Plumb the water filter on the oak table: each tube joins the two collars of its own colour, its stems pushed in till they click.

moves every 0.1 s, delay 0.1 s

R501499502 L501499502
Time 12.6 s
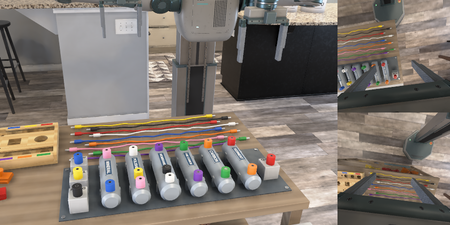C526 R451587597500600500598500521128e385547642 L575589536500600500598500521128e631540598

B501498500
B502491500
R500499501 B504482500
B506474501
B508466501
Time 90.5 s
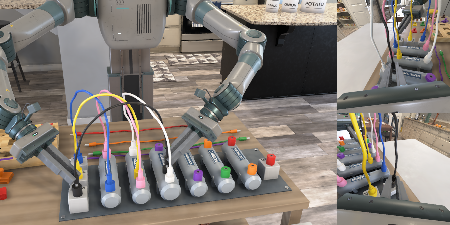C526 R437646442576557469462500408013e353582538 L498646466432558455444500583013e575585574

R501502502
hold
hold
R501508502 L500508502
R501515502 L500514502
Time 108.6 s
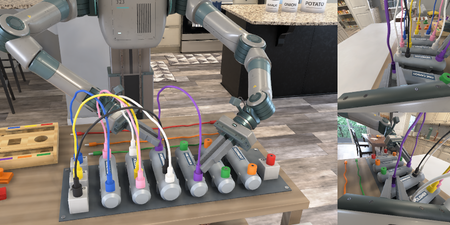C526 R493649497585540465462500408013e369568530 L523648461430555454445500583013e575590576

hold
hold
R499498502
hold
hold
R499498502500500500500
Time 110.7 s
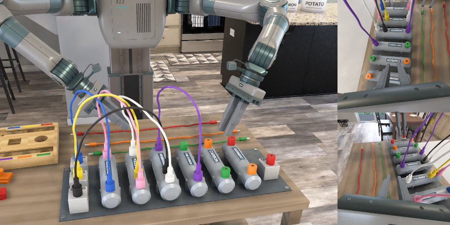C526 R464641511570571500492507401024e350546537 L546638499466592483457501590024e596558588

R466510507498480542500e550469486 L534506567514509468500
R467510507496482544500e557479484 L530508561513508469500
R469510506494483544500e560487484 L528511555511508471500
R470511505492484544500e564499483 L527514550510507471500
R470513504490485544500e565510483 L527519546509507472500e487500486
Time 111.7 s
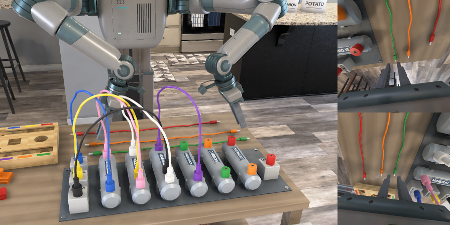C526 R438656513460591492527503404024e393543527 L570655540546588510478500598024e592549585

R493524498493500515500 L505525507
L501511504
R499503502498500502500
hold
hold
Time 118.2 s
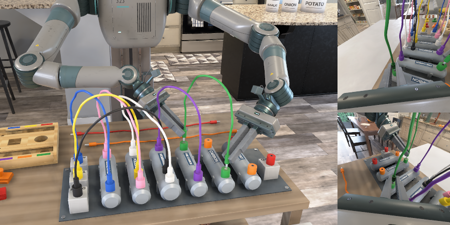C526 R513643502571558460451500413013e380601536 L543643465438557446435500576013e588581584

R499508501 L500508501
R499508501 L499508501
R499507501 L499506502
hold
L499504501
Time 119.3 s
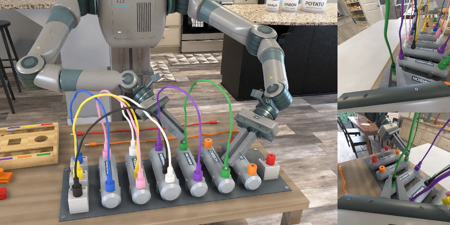C526 R513647502571557460451500413013e380604538 L543646465438557446435500576013e587584584

R498523500 L499522501
R498523500 L499522501
R499517500 L499519501
R499510500 L499510501
R499504500 L499503501
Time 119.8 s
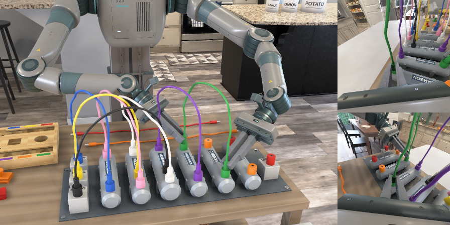C526 R513649502573555459451499413013e380608540 L543648465437555445434501575013e585588583

R499501500 L500500501
R499499500 L500498501
hold
hold
hold
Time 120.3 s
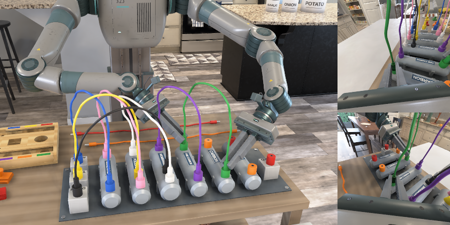C526 R513649502571558461452500413013e380606538 L543648465438557447435500576013e586585583

hold
R499499500500501500511 L499498501500500500511
hold
hold
hold
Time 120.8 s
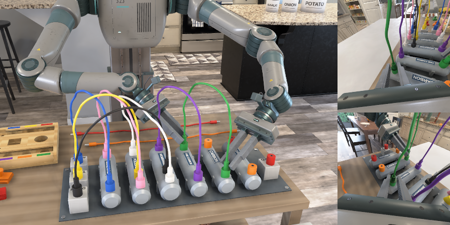C526 R513649502571558460451500413024e380606538 L543648465438557447435500576024e586585584

R495496504 L502497505500500499500
R488493507500499501500 L508493511
R474487513502497506500 L515486523504502495500
R459481520506493513500 L520479539509505488500
R445478525510489521500e472427479 L522475555515507481500
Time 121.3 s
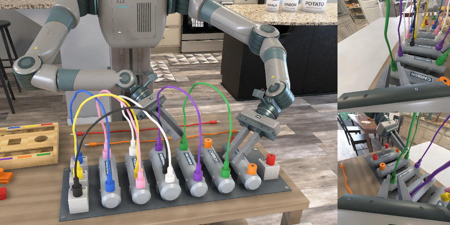C526 R508647504570561462452500412024e378604538 L546646469439560448436500576024e590583586

R434480528513487527500 L522475570518509476500
R427486528514485532500 L522481580520510472500
R424495527514484535500 L521490587521511469500e514433516
R424502525513482537500 L520499589522511467500e505438510
R425508523511482539500 L519506589521511465500
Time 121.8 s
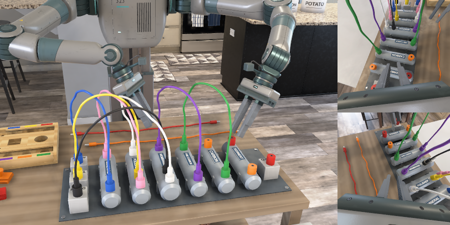C526 R481641514545588485470499405024e367576532 L554638498461588473446501584024e601557595

R427511521509482540500 L517511587521512464500
R429512519507482541500 L516515585520512463500e489475491
R429514518505482541500 L515519582518512463500e487492485
R430516517503482541500 L514524578517512462500e486513479
R432523515501483541500 L513531573515512462500e483525473
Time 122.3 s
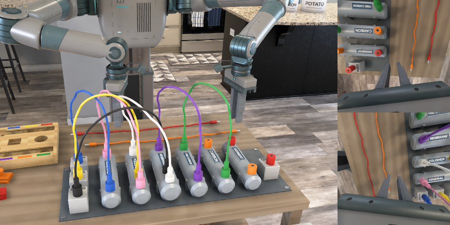C526 R452646522493600499496499400024e373562528 L561644533507600502461501592024e600540596

R435532514499484539500 L511539567513512463500e477542466
R446539511497486534500 L509543554510510468500e472546464
R461542508497488527500 L505543538507508475500e471545465
R477534505497492518500 L502533522505505483500
R489520503 L500519511
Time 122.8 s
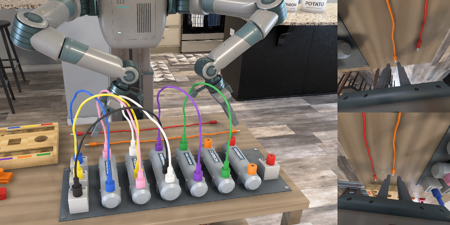C526 R430661526449585491517500401024e387565526 L565661556551585513475500597024e592554585

R496508502499498504500 L499508505501501496500
hold
hold
hold
R499504501500499500495 L500504501500502500495
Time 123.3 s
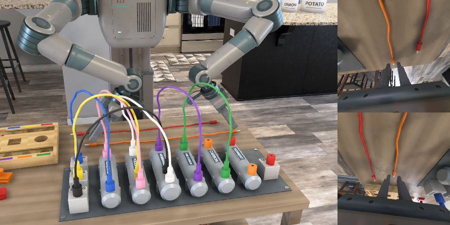C526 R429664527444582489519500402024e392568526 L565664558556582513476500597024e588559580

R499508502500497500500 L500508502500503500500e501511501
R498513502 L500513502500503500500e503518503
R499515502 L500515502e504526505
R499514501 L500514501e503522504
R500512501 L500512501
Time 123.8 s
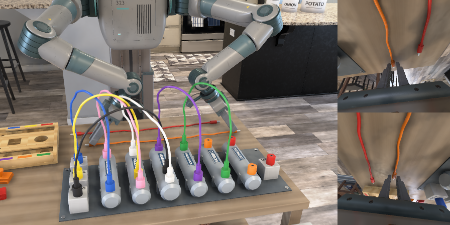C526 R428668527444582487522500402019e392571526 L565668558556582512479500598019e589563581

R499507501
R499503501
L499501501
hold
hold
R499501501500500500481 L499501501500500500481
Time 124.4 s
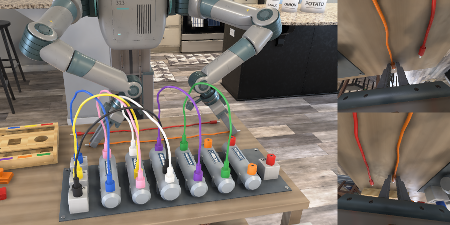C526 R428671527444582487522500402019e393573526 L565671558556582512479500598019e589567582

hold
hold
hold
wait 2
R499496500502500492500 L499496500498500508500
R499491500504500483500 L499490500496500517500
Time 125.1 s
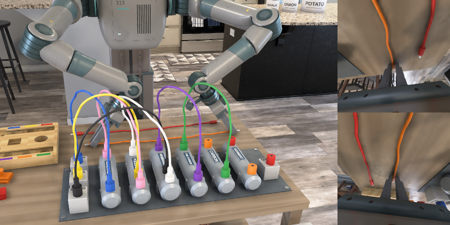C526 R428671527444582487522500402013e393574526 L565671558557581512479500598013e589567582

R501483501506500473500 L499483499494500528500
R503475502507500466500 L499475499493500534500
R506470503508500461500 L498470496492500539500
R510467502509500458500 L497467493491500542500
R515466500510500456500 L496465487490500544500
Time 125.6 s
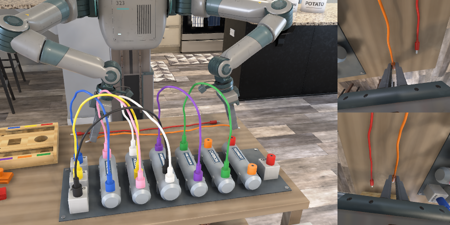C526 R429664527476597495522500402013e366568530 L565664557524597506479499598013e607561603

R521464498510501456500e421502542 L496464482490499544500e527500569
R528464497509502455500e437508540 L496463476490498544500
R535463495508504455500 L496462470489496543500
R547463493507506456500 L496461460488494542500
R559462490506509458500 L496460450488491540500
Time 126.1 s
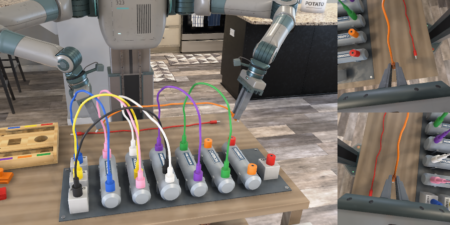C526 R439650527536593508521500402013e335569546 L563650550463593493478499597013e618561630

R571465487504512465500 L496462440488488533500
R580469485503515472500e523521486 L497467434490485526500
R585475486501517479500 L497473431492483519500
R587479488501518484500 L498479431494482513500e489509470
R585483491500517489500 L499484433495482509500e488506468
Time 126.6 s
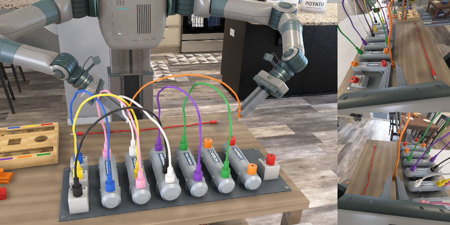C526 R467637521575566503504500400013e337577546 L563636526430565471462500592013e617569628

R582486493500517493500 L499487435497482505500
R582489493499517496500 L499491435498482502500
R583491491499517498500 L499495433499482500500
R584495488499517498500e588541485 L499500432500483500500
R584501485500517499500e592536490 L499505431500484500500
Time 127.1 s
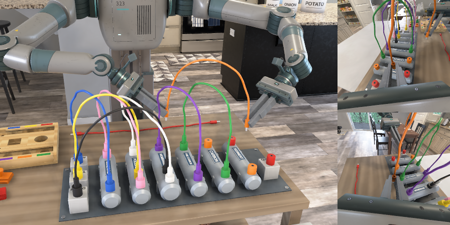C526 R501632518580558485481500402013e362588535 L563632498435558451440500580013e612571614

R577510481500515499500e586531496 L499512437500486499500
R566519477500512499500e575525500 L499520444500489499500
R546526478e554522504 L499525460500493499500
R527528483e533519506 L498527477
R511523491499502500500e517514505 L497520490
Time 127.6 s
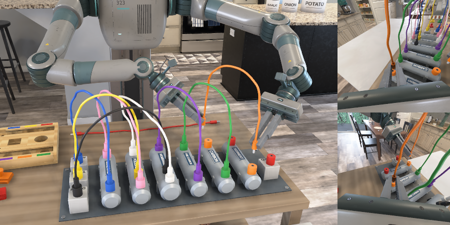C526 R530636509576558471464500407013e394600533 L564637473444558441427499568013e600575596

Re509508503 L497511498
hold
R500501502
R500500501
hold
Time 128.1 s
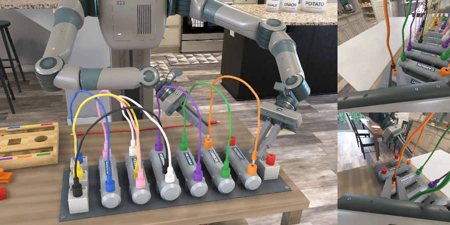C526 R533642507576557469462500407013e397604535 L564643470445558440426500567013e597578593

hold
hold
L497498502
R499498501
L498498502
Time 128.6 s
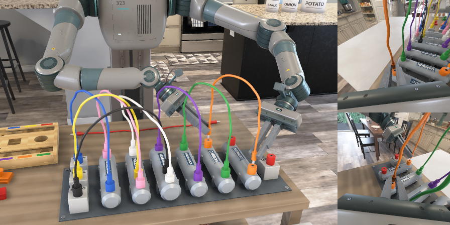C526 R534643507576557469462500407013e398604535 L564643470445558440426500567013e597578593

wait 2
R499500501 L498499501
R499502501 L498501501
R499505501 L498504501
R499507501 L499506501
R498508501 L499508501
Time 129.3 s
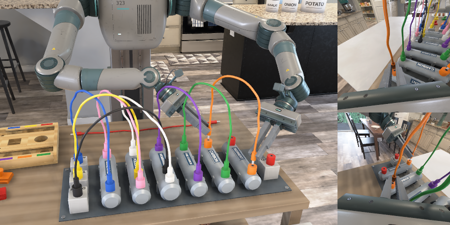C526 R534643507576557469462500407013e398604535 L564643470445558440426500567013e597579593

R498508501 L499508501
R498506501 L498505501
hold
hold
hold
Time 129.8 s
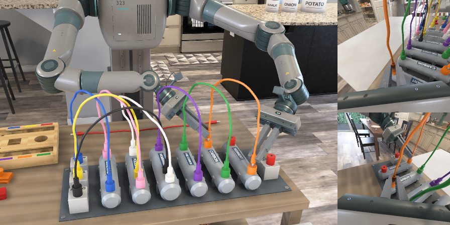C526 R534646507576557469462500407013e398606536 L564646470445557439426500567013e597581593

R499509501 L498509501
R499515501 L498516501
R499520501 L498521501
R499520501 L498520502
R499519500 L499520502
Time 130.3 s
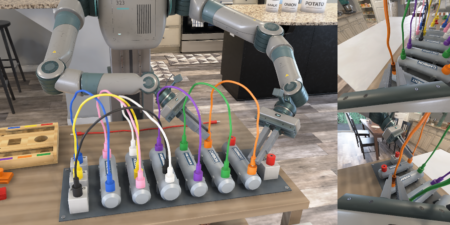C526 R534648507577556468462499407013e398608537 L564647470445557439426500567013e596583592

R499515500 L499518502
R499508500 L498509502
R499502500 L498502502503500498500
R499499500e503488494 L498499502
R499497501 L499497502
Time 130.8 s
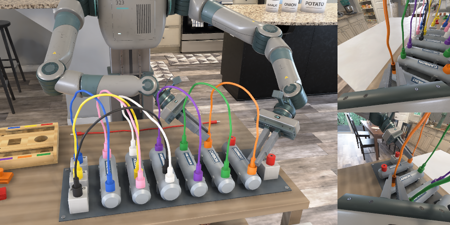C526 R534649507577555468462500407013e398609537 L564649470445556438426500567013e595584592

hold
hold
L498496502
hold
hold
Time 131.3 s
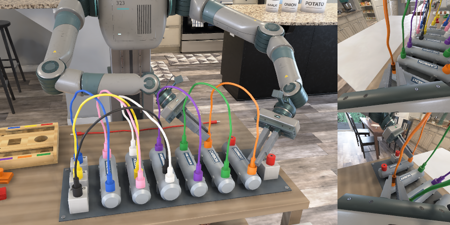C526 R534649507576558469462500407013e398607536 L564649470445558440426500567013e596582592

R499497501500500500511 L498496502500500500511
hold
R498498501
hold
R497500501 L500500501
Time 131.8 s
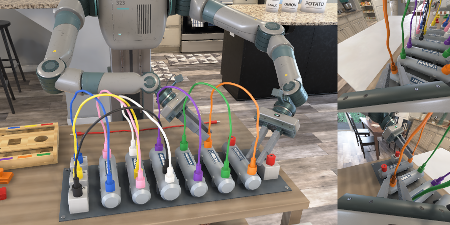C526 R534648507576558469462500407024e398606536 L564648470446558440426500567024e596582593

R491497504 L503496506
R482492508501499502500 L507492515501501498500
R466486516503497507500 L509485529505504494500
R451482523505494513500 L508480541510506490500
R438481531507492519500e465444482 L503477551514508486500
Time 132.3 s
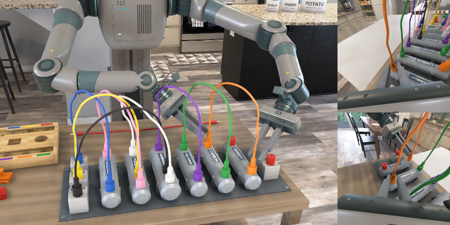C526 R529646509574560470463500407024e394604535 L566646474446560441426500568024e599579596

R429483535508490523500e465437483 L498478558517510483500e513440511
R423487536508489525500e466438487 L494484565518510480500
R418492534508488527500 L491490569518511479500
R415496530507488528500 L489497573518511478500
R413500528507488529500 L487502575518512477500
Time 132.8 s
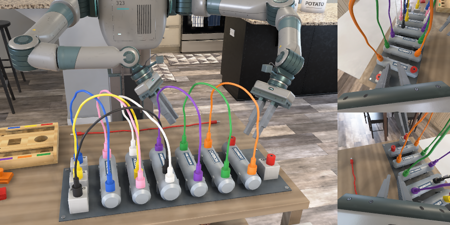C526 R501640521556582485475499403024e378582530 L565639497457582463436501577024e606556602

R412503526506488530500 L486506577518512475500e496468500
R411506524505488531500 L485509577518512474500e495479497
R410508524504487532500 L484510577517512473500e493487492
R410510524503487533500 L483512578517512472500e490495485
R411512525502487534500 L482513578516513471500e484498476
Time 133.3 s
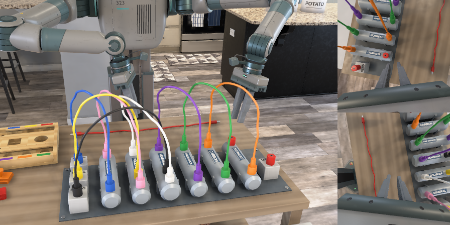C526 R466642531520598498492499400024e368567530 L559641527484598490449501586024e606542605

R412514525500487534500 L481515577514513470500e480506469
R414517524499487534500 L481518575513513469500e473510459
R416522523498487533500 L481522574512513469500e462516448
R422529521497487532500 L482529569511512470500e458533444
R431535518496488530500 L483535561509511472500
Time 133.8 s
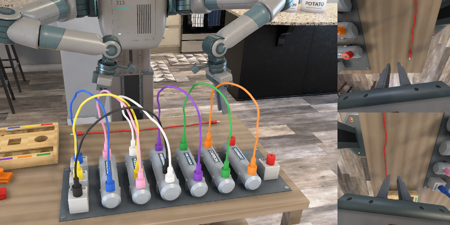C526 R431649541475597497511500401024e367562530 L552648559525596508466501594024e598544593

R448538513496490525500 L487538546507509477500
R467536509496492519500 L491536529505508483500
R483525505497495512500 L495525516503505490500
L498513508
hold
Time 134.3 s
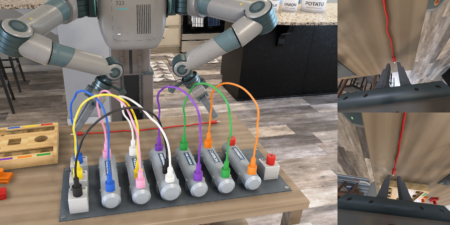C526 R410663545446583487524500403024e374572529 L547663576555583512479500598024e580560574

L500501502
hold
hold
hold
R500500501
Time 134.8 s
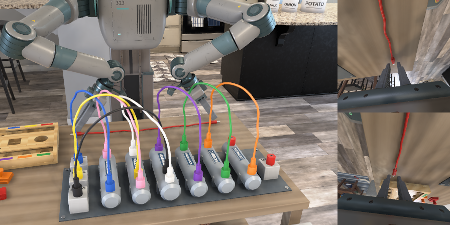C526 R410664546445582486525500403024e375573529 L547664577556582512479500598024e579562573

R501500501 L501500501
hold
hold
hold
hold
R499503501500502500495e502500500 L501503501500499500495
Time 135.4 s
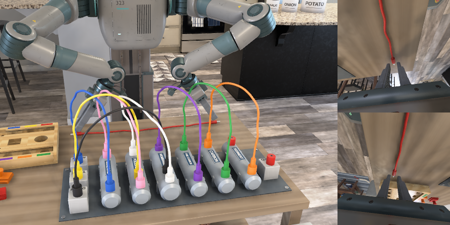C526 R410664546445582486525500403024e376573529 L547664577556582512479500598024e579562573

R499508501 L501507501
R500513501500502500500 L501512501
R500516501 L500515501
R500515501 L500515501
R499512502 L500512501
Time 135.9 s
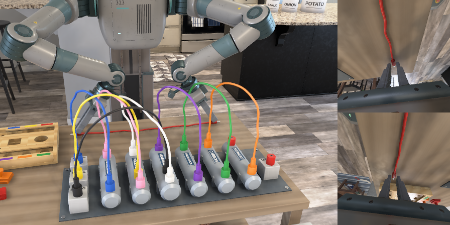C526 R410668546444582487523500403019e376575529 L547668577556582513478500598019e579564573

R500507501 L500507501
hold
R500501501
hold
hold
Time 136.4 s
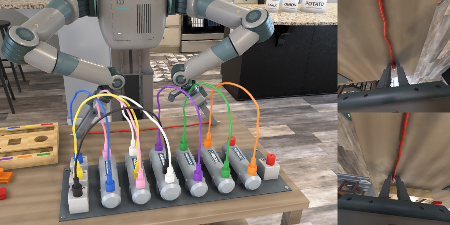C526 R410671546444582487523500403019e377577529 L547671577556582513478500598019e579567573

R500501501500500500481 L499501501500499500481
hold
hold
hold
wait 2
R500495501502500491500 L499495500498500508500e525500519
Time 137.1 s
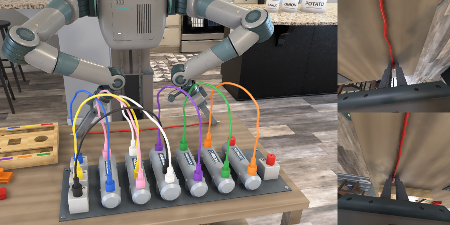C526 R410671546444582487523500403013e377577529 L547671577556582513477500597013e578567573

R501489501504500483500 L500489500496500517500e547494539
R502480501506501472500 L501480499494500528500e570483565
R506473502508501465500 L501473498492500535500
R510468502509500461500 L501469494491500539500
R515466501509500458500 L501466491490500541500
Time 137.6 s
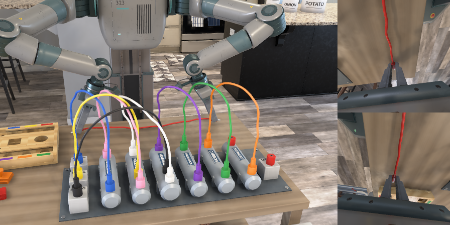C526 R411666546466594493522501402013e357571534 L547666576534594509477499597013e597563590

R522464498509500457500 L503464484490500542500
R530463496509501456500 L505463478489499544500
R540463493509503455500e446497549 L507463471489498544500
R550463490508505455500e462504538 L510463464488496544500
R563464485507507457500e483511519 L514464456488494541500
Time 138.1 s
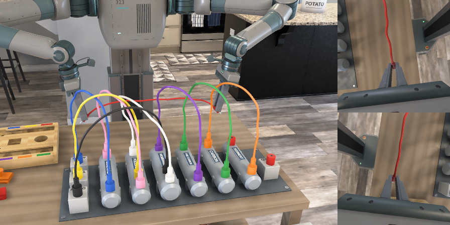C526 R421652546525597507522501402013e323565556 L549652570474597496477498597013e619559633

R575465482505509461500e500518501 L517466449488493538500
R583470480504511468500e519520482 L519470444489491531500
R587475480503512475500e535519468 L520476443491490523500
R588480481502512481500 L519480444493490517500
R589483483501513486500 L519484446494490512500
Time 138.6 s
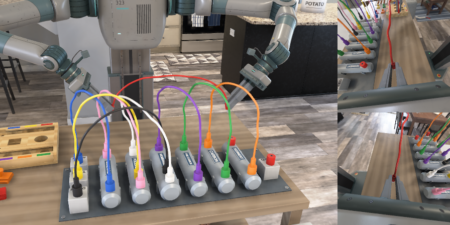C526 R450639538570571507510500400013e323571556 L556639549433571478468499595013e621564643

R589486484500513489500 L519487448495490509500e494508474
R589488485500513491500 L519489449496489507500e493507471
R589489486500513493500 L519490449497489505500e492506469
R588491486500513495500 L519492449498489503500e491505468
R588493486500514497500 L519493449499490501500e489504466
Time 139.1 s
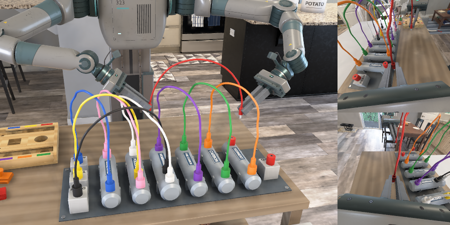C526 R486633531580560494493500400013e348581540 L564634527428559464455500589013e619567633

R587494485499514499500 L519494449499490500500e488503464
R587496485499513499500 L520496449499490500500
R587499484500513500500 L520498449499490500500
R586502482500512500500e595523497 L520500449500491499500
R584506480500512500500e594516502 L519503449500491499500
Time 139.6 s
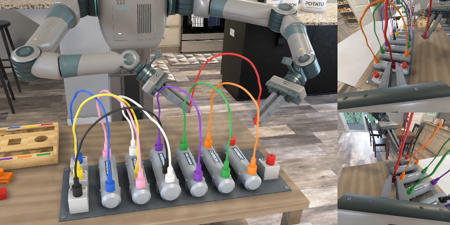C526 R521631524579558480476500403013e383595533 L573633506432557454443500582013e614569619

R577513477500510500500e585512507 L518510452500492499500
R567519476500508500500e574509510 L516516457499494499500
R547525479499506500500e553512512 L512522470499496499500
R528528485e533513511 L507525482
R512522492 L502519493
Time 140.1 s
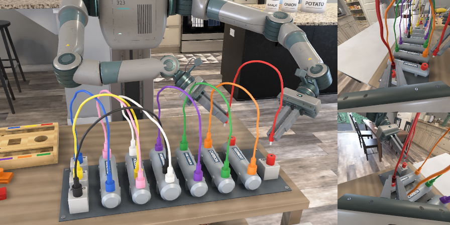C526 R551637514576558470464500407013e415600535 L581638487437558447436500577013e605574603

R504513498 L499510498500499500500
hold
hold
hold
hold
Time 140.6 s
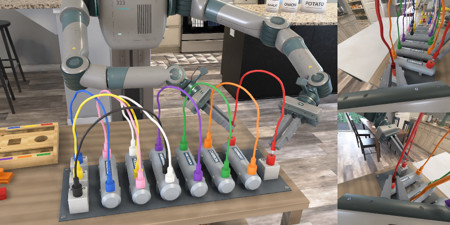C526 R555642511575558469462499408013e419603537 L582643484438557446435500576013e603578600

hold
hold
R498498502 L497497502
hold
hold
hold
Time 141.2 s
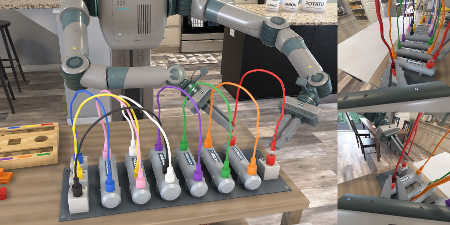C526 R555643512575558469462499408013e419603537 L582643484438557446435500576013e603578600

R501499500498500493500 L498498501
R503500499496500488500 L498499501
R502502499 L497500501
R501502500497500493500 L497502501
R500503501499500497500 L498504501
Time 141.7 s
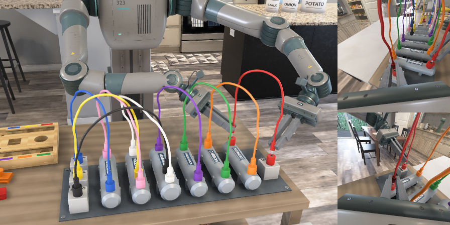C526 R556643511580549467462500408013e416609539 L582643484438557447435500576013e603578600

R499507502 L499506501
R499508501 L499507501
R499508501 L498507501
R499506501 L498505501
hold
